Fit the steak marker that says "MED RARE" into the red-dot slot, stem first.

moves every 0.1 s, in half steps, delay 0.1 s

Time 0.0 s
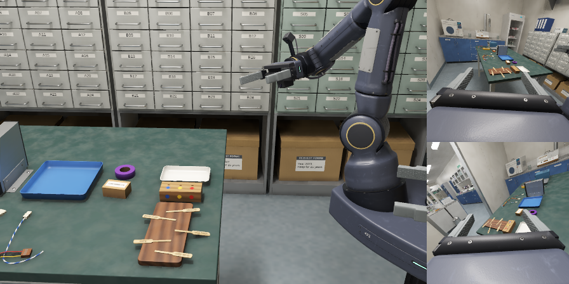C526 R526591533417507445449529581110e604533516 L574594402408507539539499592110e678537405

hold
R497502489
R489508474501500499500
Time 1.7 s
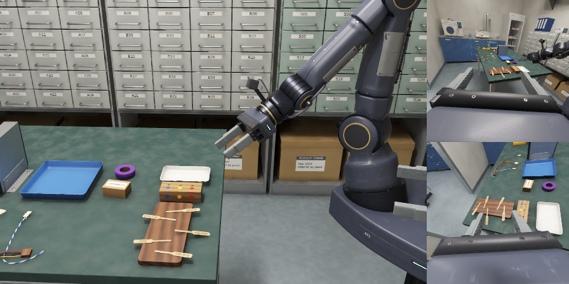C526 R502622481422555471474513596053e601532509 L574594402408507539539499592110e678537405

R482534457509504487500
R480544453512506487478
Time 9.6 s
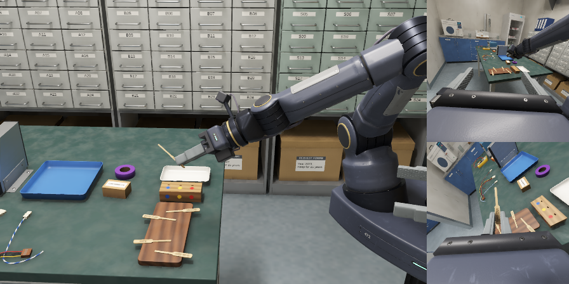C526 R478616468414550505535552578011e596547458 L574594401408507539539499592110e679538405

R485476532472526499500
R488478532473524497500
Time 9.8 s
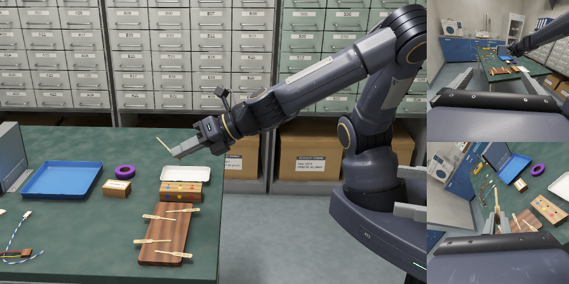C526 R476614472415551508542559569011e593544465 L574594402408507539539499592110e679538405

R489482533471522493500
R491486535470522492500
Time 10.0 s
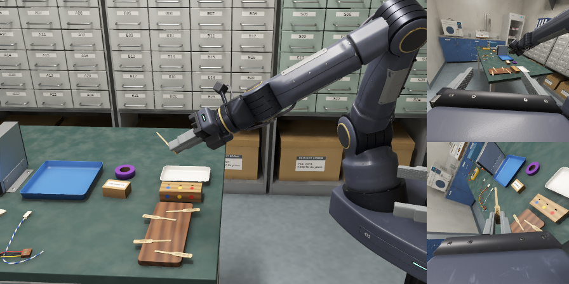C526 R475612475417554510549565558011e591540473 L574594401408507539539499592110e679538405

R493490534471518490500
R499492531471516488500
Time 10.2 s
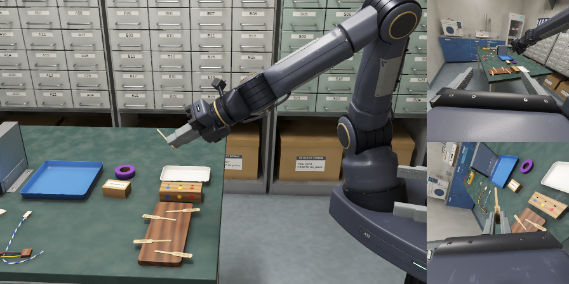C526 R474611479419558509555569547011e588537482 L574594402408507539539499592110e679538405

R502494531469514486500
R503496532468512485500
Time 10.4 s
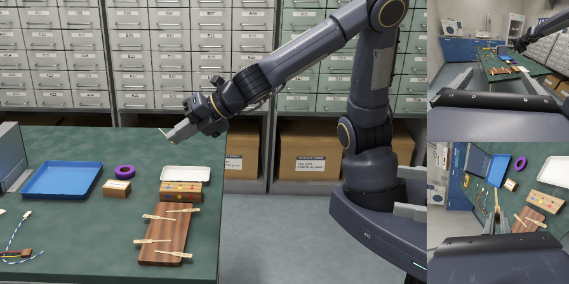C526 R474610482423563507561571535011e586534493 L574594402408507539539499592110e679538405

R506500532468510482500
R509504529469508481500
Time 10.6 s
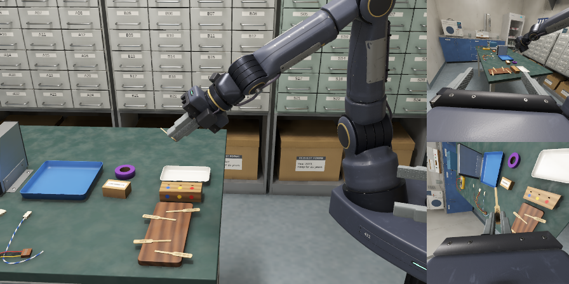C526 R474610485427569502567570524011e583534506 L574594402408507539539499592110e678538405

R512506529469506481500
R512506529469504481500
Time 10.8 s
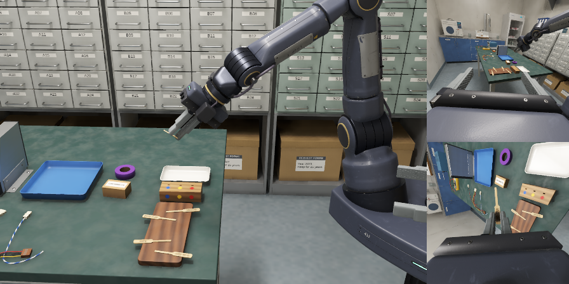C526 R475611488433574495573567514011e581535517 L573594402408507539539499592110e678538405

R514508526469502481500
R516510525469502481500e488530594
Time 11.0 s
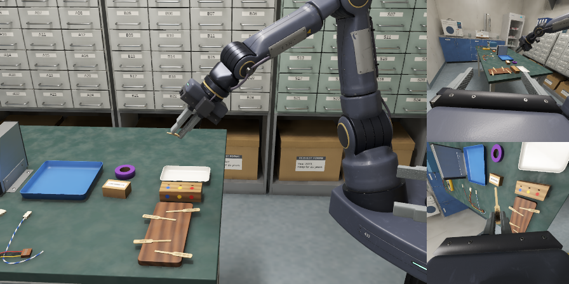C526 R477612491438577487578563506011e580537528 L573594402408507539539499592110e678538405

R515510522469500481500e482544607
R515514519469496481500e474562622
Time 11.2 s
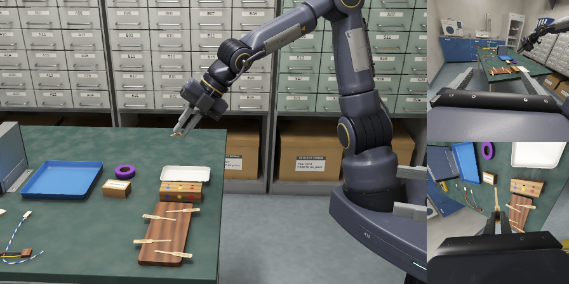C526 R478613493444580478582557498011e578542539 L574594402408507539539499592110e679538405

R517516517469494481500e472578622
R515516516469494481500e472590612
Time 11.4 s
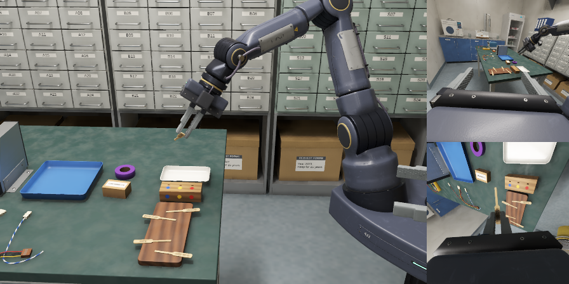C526 R480615495450580467586551494011e575550553 L573594402408507539539499592110e678537405

R516516515469494481500e470600602
R515516510469494481500e471608589
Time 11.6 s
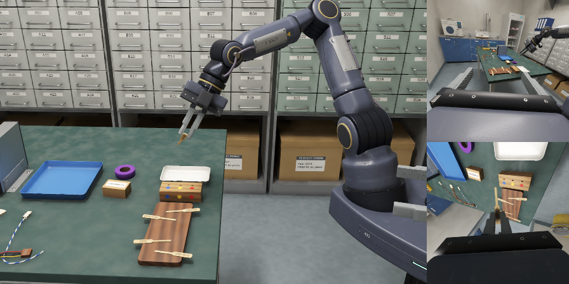C526 R481617497457579456590543490011e572561564 L573594402408507539539499592110e678537405

R512518511469492481500e473606572
R513518509469492481500e478596555
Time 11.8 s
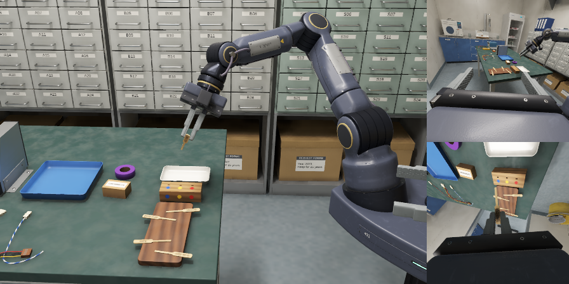C526 R482619498464576446593535488011e569572572 L573594402408507539539499592110e678538405

R513518506469492481500e477600547
R512518505469490483500e478600537
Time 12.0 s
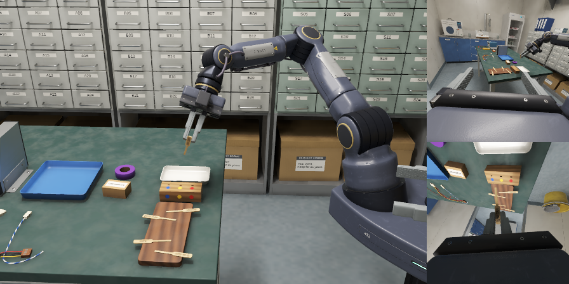C526 R484621499471572436595527487011e567583578 L573594402408507539539499592110e678537405

R510520504469490483500e479598527
R509520502469490481500e477602520
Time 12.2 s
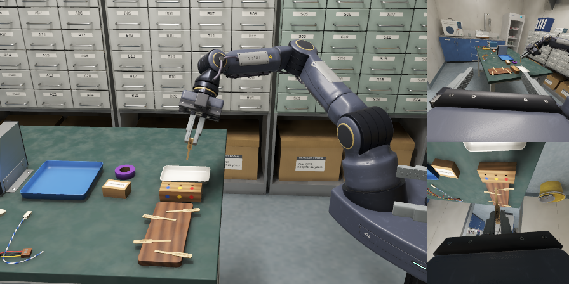C526 R485624500479565427597519488011e565594581 L573594402408507539539499592110e679538405

R507520501471492482500e481594512
R507522498471492485500
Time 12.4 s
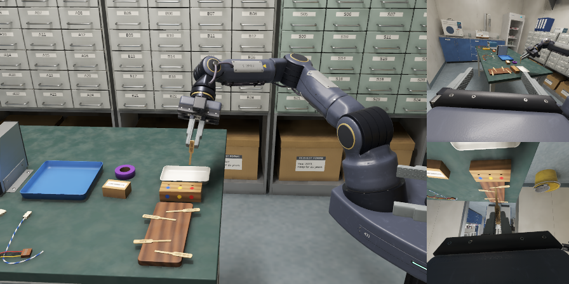C526 R485626500485558420599511490011e562604582 L573594402408507539539499592110e679538405

R505524497472492486500e482582500
R503524497478492489500e481580494
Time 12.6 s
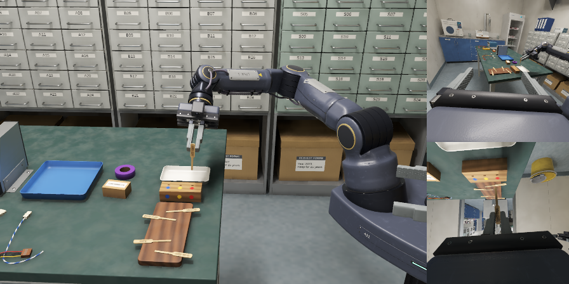C526 R486629500491549413600505492011e561613583 L573594402408507539539499592110e678537405

R498528496485496492500e485564492
R495530493491498495500e490536494
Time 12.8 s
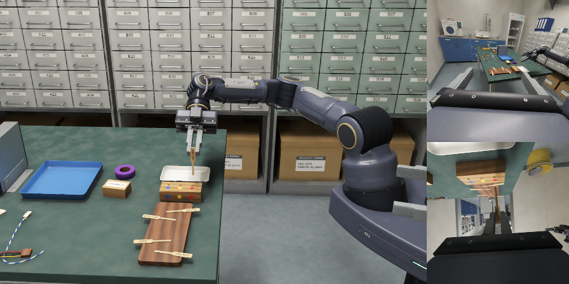C526 R485632499494544410600501494011e559621582 L573595402408507539539499592110e678538405

R497522495e496520496
R500510497
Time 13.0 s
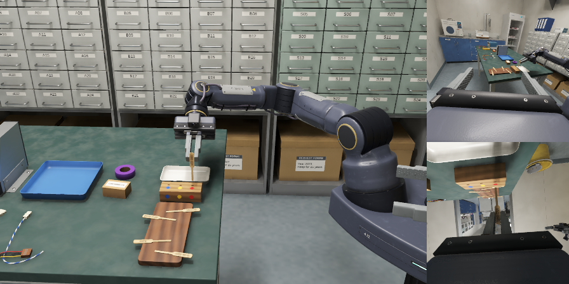C526 R485635499495542410600500494011e559623581 L573594402408507539539499592110e679538406

R501504499
R501500499
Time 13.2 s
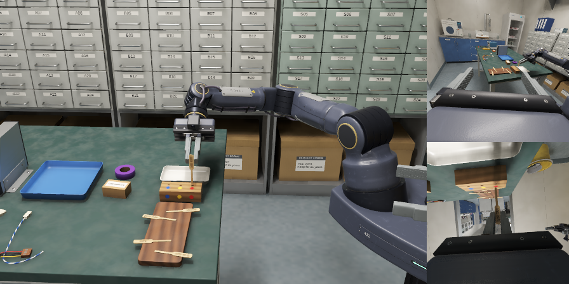C526 R484635499495542410600500494011e559624581 L573594402408507539539499592110e678537405

hold
hold
hold
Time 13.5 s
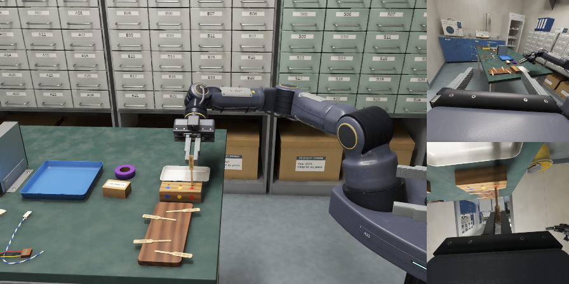C526 R484635498495543410600500494011e558624581 L573594402408507539539499592110e678537405

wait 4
R504498498
hold
hold
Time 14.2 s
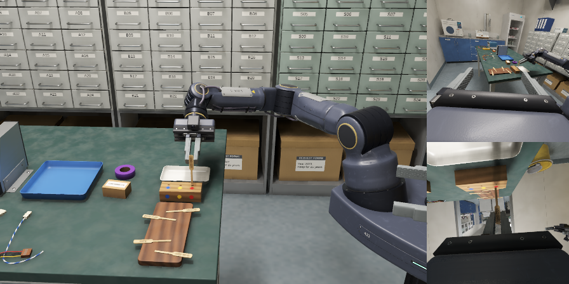C526 R485635498495543410600500494011e559624581 L573594402408507539539499592110e678537405

hold
R503498497
R503502497
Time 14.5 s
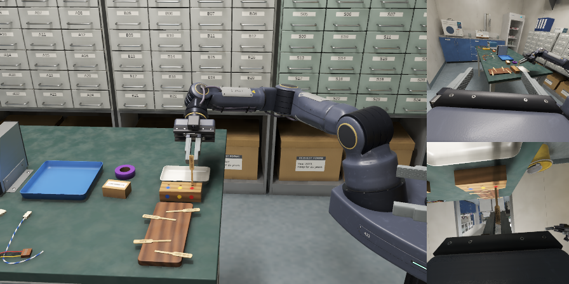C526 R485635498495543410600500494011e559624581 L573594402408507539539499592110e678537405

R504504498
R504504498
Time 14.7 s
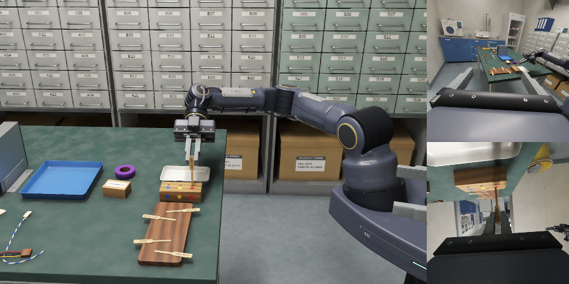C526 R485636498495543410600500494011e559624581 L573594402408507539539499592110e678537405

R503504500
R503504500
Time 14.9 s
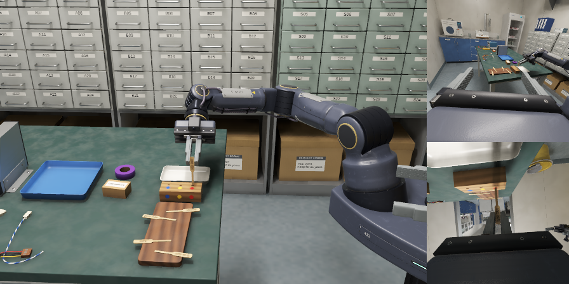C526 R485637498495543410600500494011e559624581 L573594402408507539539499592110e678537405

hold
R501502499
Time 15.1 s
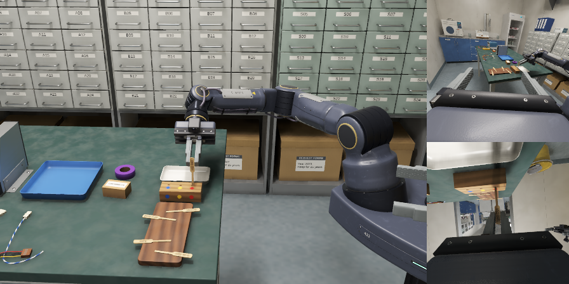C526 R485637498495543410600500494011e559625581 L573594402408507539539499592110e678537405

R501504499
R503498500
hold
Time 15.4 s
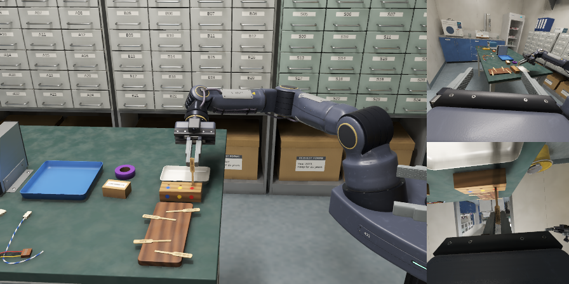C526 R485637498495542409600500494011e559625581 L573594402408507539539499592110e678537405

hold
R501498499
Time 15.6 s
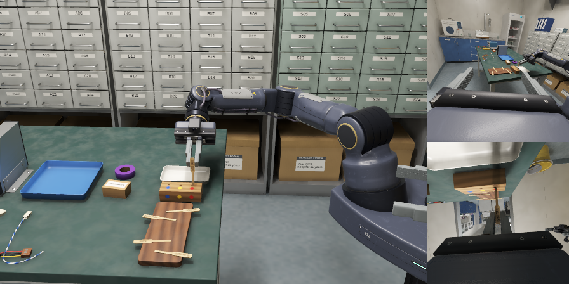C526 R485637498495543410600500494011e559625581 L573594402408507539539499592110e678537405

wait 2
R501496499
R501492499
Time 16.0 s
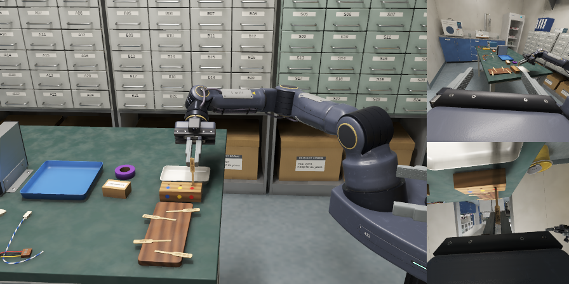C526 R485637498495543410600500494011e559624581 L573594402408507539539499592110e678537405

R501488501
R501488501
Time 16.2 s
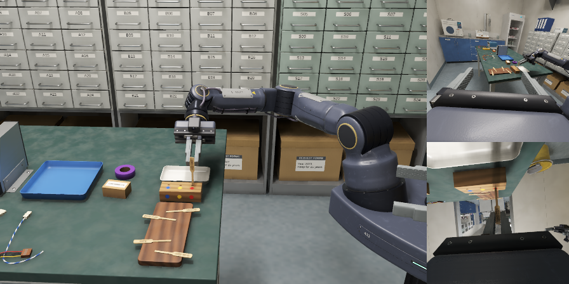C526 R485636498495543410600500494011e559624581 L573594402408507539539499592110e678537405

hold
R503500500
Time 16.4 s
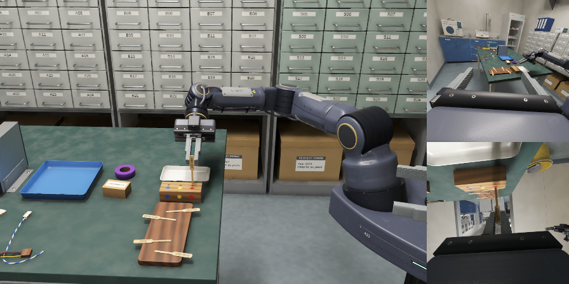C526 R485635498495543410600500494011e559623581 L573594402408507539539499592110e678537405

hold
hold
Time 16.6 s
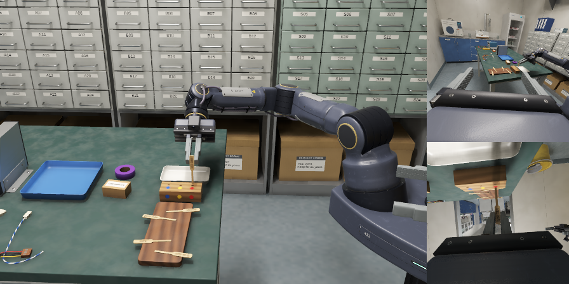C526 R485636498495543410600500494011e559624581 L573594402408507539539499592110e678537405

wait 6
R501500499
R501502499
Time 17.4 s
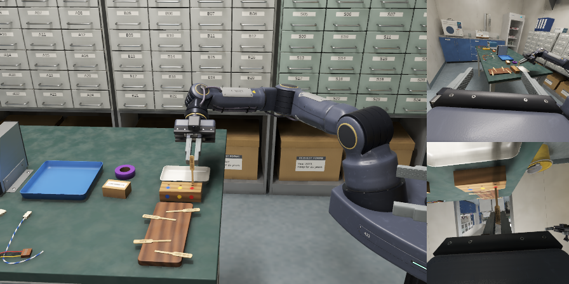C526 R485636498495543410600500494011e559624581 L573594402408507539539499592110e678537405

R500504500
hold
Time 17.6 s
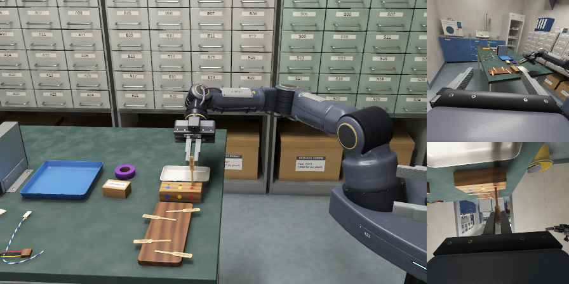C526 R485636498495543410600500494011e559624581 L573594402408507539539499592110e678537405

R503502500
R503502500
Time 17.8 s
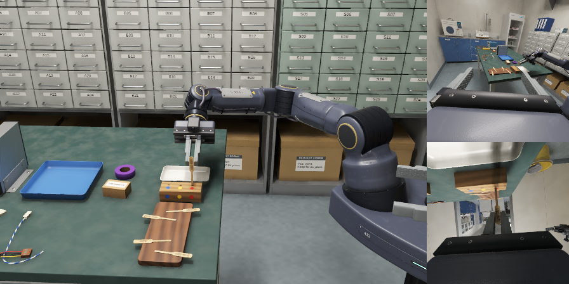C526 R485637498495543410600500494011e559624581 L573594402408507539539499592110e678537405

R503504500
R501504499
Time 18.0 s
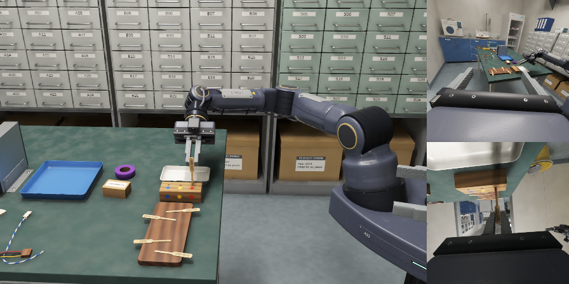C526 R485637498495543410600500494011e559625581 L573594402408507539539499592110e678537405

R501506499
R503508500
